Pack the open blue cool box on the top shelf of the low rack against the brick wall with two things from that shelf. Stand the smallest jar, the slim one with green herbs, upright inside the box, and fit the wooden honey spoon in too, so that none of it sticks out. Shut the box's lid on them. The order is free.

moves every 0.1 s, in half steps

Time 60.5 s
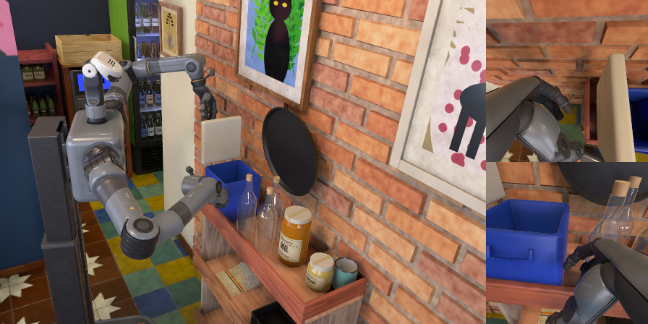C526 R488705594483584552595499532048t517502624i527590625m506544575r487540566e445662476 L475646669501581442454449428045t517484623i526423624m506422624r485422621e381614709

R523498520 L518514478
R515500514 L513510478
R509500508 L510506478
R504498505 L511502477
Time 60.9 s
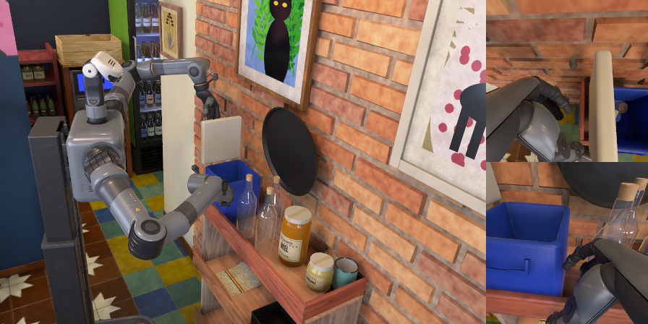C526 R492705597483584552595499531048t517502624i527590625m506544575r487540566e449665479 L478648665501581442454449428045t517484623i526423624m506422624r485422621e385614709

L515498474
L519494467504500500500
R500500500 L523492460508500502500
L528492452509500505500
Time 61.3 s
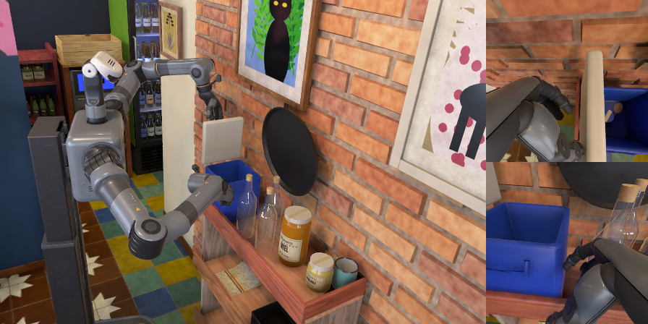C526 R492705597484584552595499531048t517502624i527590625m506544575r487540566e449665479 L482647658500583444454450426045t517484623i526423624m506422624r485422621e393613708

L531494446509500505500
L533498443510500506500e567480472
L533504443510500506500
L532510445510500506500
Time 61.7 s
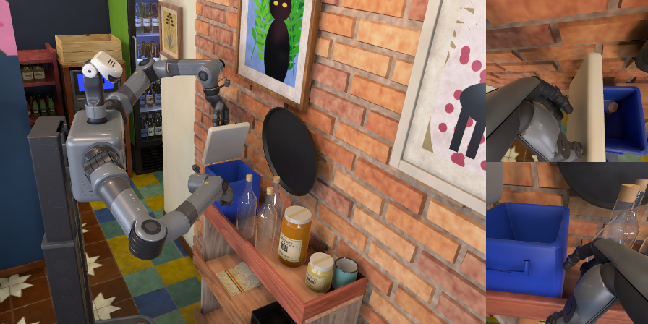C526 R492705597484584552595499531048t517502624i527590625m506544575r487540566e449665479 L489647646496587450456454423045t516484623i526423624m506422624r485422621e408609702

L531516446510500506500
L530520448511500504500
L530524448511500504500
L529528450510500506500
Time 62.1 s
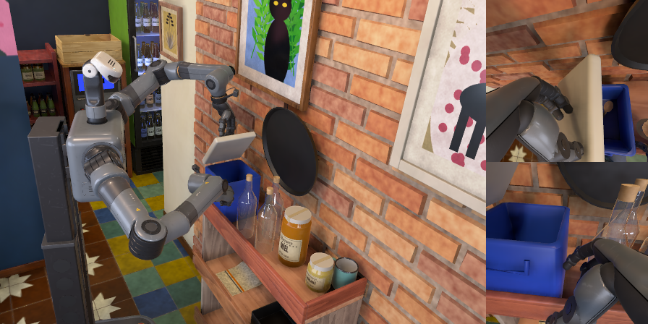C526 R492705597484584552595499531048t517502624i527590625m506544575r487540566e449665479 L496651635492590457458458419045t517484623i526423624m506422624r485422621e422608693

L526532452510500506500
L523536456511500504500
L523540460511500504500
L521540464510500506500
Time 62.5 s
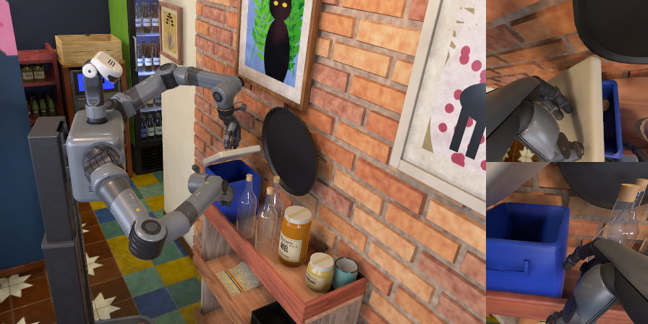C526 R492705597484584552595499531048t517502624i527590625m506544575r487540566e449665479 L501659625488593465460463416045t517484623i526422624m506422624r485422621e433609683

L518540469510500506500e535504456
L515538474509500505500
L512534479507500504500
L507532483507500504500i500500501
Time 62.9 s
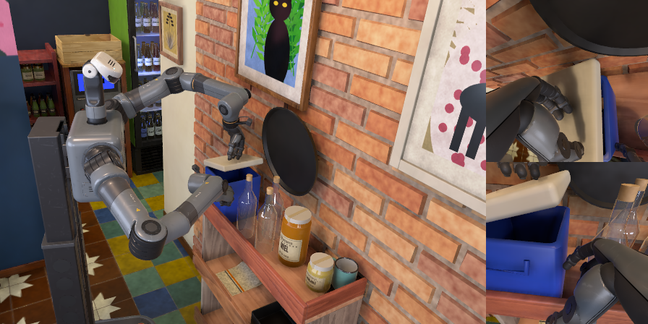C526 R492705597484584552595499531048t517502624i527590625m506544575r487540566e449665479 L504667620483594472462467414045t517484623i526423624m506422624r485422621e440610675

L505528487505500503500
L506522490504500500500
L504518493504500500500
L502510497
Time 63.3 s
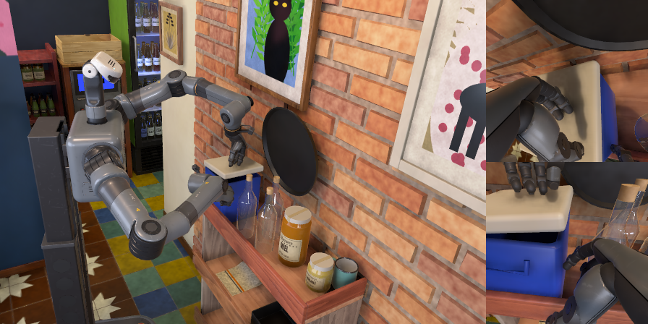C526 R492705597484584552595499531048t517502624i527590625m506544575r487540566e449665479 L506673617482595476462470412045t517484623i526423625m506422624r485422621e443612671

hold
hold
Li500500499
L500500500
L501504498
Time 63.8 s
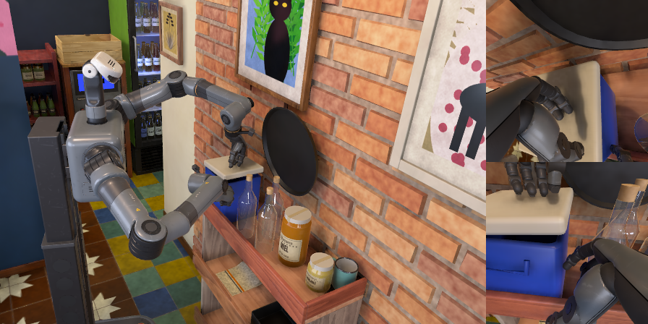C526 R492705597484584552595499531048t517502624i527590625m506544575r487540566e449665479 L506673617482595476462470412045t517484623i526423624m506422624r485422621e443612670

L502508497502500501500
L502510497
L500510496502500501500
L499510497502500501500
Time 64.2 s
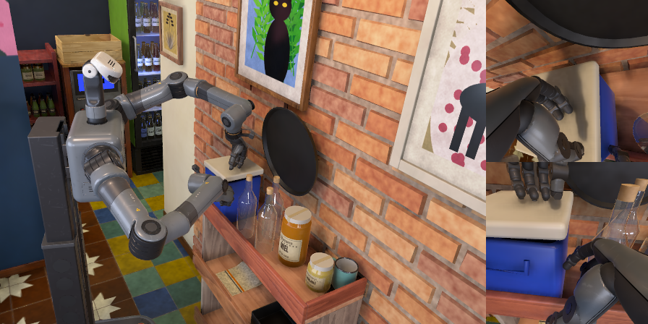C526 R492705597484584552595499531048t517502624i527590625m506544575r487540566e449665479 L506675616481595477462471412045t517484623i526423624m506422624r485422621e444613669

L501510498
L501510498502500501500i500499501
L501510498
L502508497502500501500
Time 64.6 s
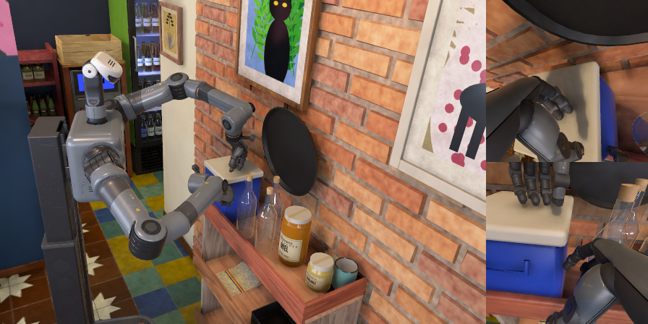C526 R492705597484584552595499531048t517502624i527590625m506544575r487540566e449665479 L506677616481596478463472411045t517484623i526423625m506422624r485422621e445614668

L502510497502500501500
L500514496501500503500
L500500500500500500500i500499500
L500500500499500502500
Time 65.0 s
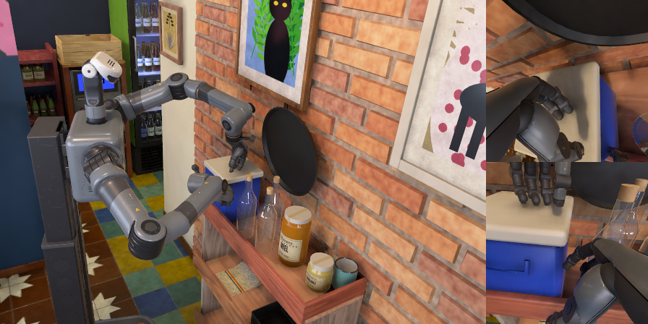C526 R492705597484584552595499531048t517502624i528590625m506544575r487540566e449665479 L506677616481596479463473411045t517484623i526423625m506422624r485422621e445614667

hold
hold
hold
hold
R491500492 L498484496501500503500t500502500i500497500m500498501r500498500
